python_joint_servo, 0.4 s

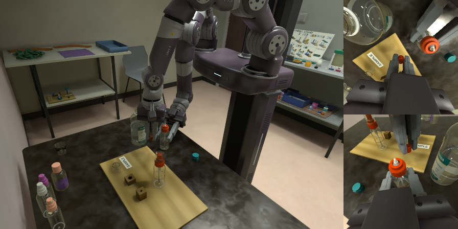R joints -41 53 60 79 0 -77 0, 388 97 55, 68 59 -43, 66 -75 1, 36. L joints -10 40 34 86 -1 19 -110, 451 119 90, 2 0 -100, -86 51 -2, 14. Torso joints 727. Base. Camera 673 730 537, -39 -79 -48, -91 42 4
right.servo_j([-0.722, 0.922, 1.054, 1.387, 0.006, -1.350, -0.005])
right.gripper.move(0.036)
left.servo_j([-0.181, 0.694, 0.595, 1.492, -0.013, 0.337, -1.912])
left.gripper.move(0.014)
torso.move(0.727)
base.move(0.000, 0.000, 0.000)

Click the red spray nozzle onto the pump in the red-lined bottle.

right.servo_j([-0.722, 0.924, 1.052, 1.386, 0.008, -1.345, -0.006])
right.gripper.move(0.028)
left.servo_j([-0.246, 0.462, 0.619, 1.696, -0.021, 0.352, -1.899])
left.gripper.move(0.000)
